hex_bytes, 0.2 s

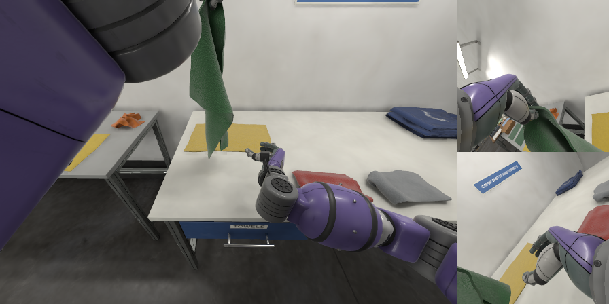R 92 314 388, -47 28 83, 88 6 48, 44, tips 15 17 124, 21 76 126, 4 76 125, -12 77 122. L -35 -41 478, -44 85 29, 49 49 -72, 1, tips 13 -39 124, 21 -54 126, 4 -56 125, -12 -48 120. Base. Head 0 40. Camera 1288, 0 65 76, 100 0 0

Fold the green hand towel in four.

7C177F85C7158128258B5800800800800800800800800800800800800800800800800800800FFF800800800800800800800800800800800800800800800800800
